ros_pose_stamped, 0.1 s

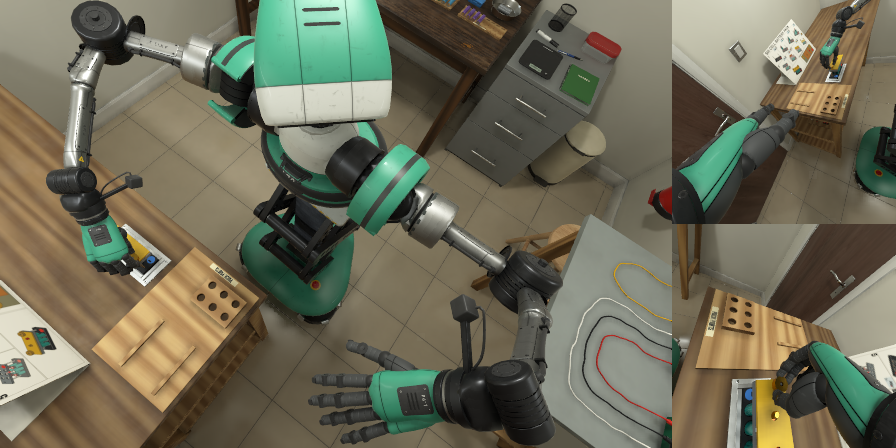R 478 -178 953, 0 1 -100, 47 88 1, 16, tips 15 32 124, 21 64 125, 4 62 125, -12 58 122, -28 60 109. L 343 387 1222, -17 -9 -98, -79 61 8, 49, tips 69 -87 87, 34 -146 93, 6 -157 98, -23 -147 95, -49 -123 82. Base. Camera 439 268 1798, -39 -15 -91, -62 77 14
right_pose: {position: {x: 0.4781, y: -0.1782, z: 0.9527}, orientation: {x: -0.241, y: -0.971, z: -0.006, w: 0.003}}
right_gripper: {position: 0.0164}
right_thumb: {thumb_x: 0.0149, thumb_y: 0.0316, thumb_z: 0.1238}
right_index: {index_x: 0.0215, index_y: 0.0641, index_z: 0.1255}
right_middle: {middle_x: 0.0042, middle_y: 0.0619, middle_z: 0.1253}
right_ring: {ring_x: -0.0124, ring_y: 0.0576, ring_z: 0.1219}
right_little: {little_x: -0.0279, little_y: 0.0601, little_z: 0.1088}
left_pose: {position: {x: 0.3428, y: 0.3870, z: 1.2225}, orientation: {x: 0.443, y: -0.891, z: 0.001, w: 0.097}}
left_gripper: {position: 0.0489}
left_thumb: {thumb_x: 0.0690, thumb_y: -0.0875, thumb_z: 0.0867}
left_index: {index_x: 0.0339, index_y: -0.1459, index_z: 0.0934}
left_middle: {middle_x: 0.0057, middle_y: -0.1568, middle_z: 0.0977}
left_ring: {ring_x: -0.0230, ring_y: -0.1468, ring_z: 0.0951}
left_little: {little_x: -0.0490, little_y: -0.1235, little_z: 0.0819}
base: {forward: 0.0000, left: 0.0000, turn_left: 0.000}

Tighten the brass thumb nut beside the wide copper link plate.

right_pose: {position: {x: 0.4779, y: -0.1786, z: 0.9553}, orientation: {x: -0.233, y: -0.973, z: -0.006, w: 0.003}}
right_gripper: {position: 0.0020}
right_thumb: {thumb_x: 0.0159, thumb_y: 0.0371, thumb_z: 0.1228}
right_index: {index_x: 0.0210, index_y: 0.0606, index_z: 0.1245}
right_middle: {middle_x: 0.0042, middle_y: 0.0604, middle_z: 0.1248}
right_ring: {ring_x: -0.0124, ring_y: 0.0575, ring_z: 0.1220}
right_little: {little_x: -0.0278, little_y: 0.0600, little_z: 0.1088}
left_pose: {position: {x: 0.3422, y: 0.3875, z: 1.2225}, orientation: {x: 0.443, y: -0.891, z: 0.001, w: 0.097}}
left_gripper: {position: 0.0494}
left_thumb: {thumb_x: 0.0688, thumb_y: -0.0882, thumb_z: 0.0868}
left_middle: {middle_x: 0.0051, middle_y: -0.1569, middle_z: 0.0976}
left_ring: {ring_x: -0.0227, ring_y: -0.1479, ring_z: 0.0931}
left_little: {little_x: -0.0482, little_y: -0.1240, little_z: 0.0827}
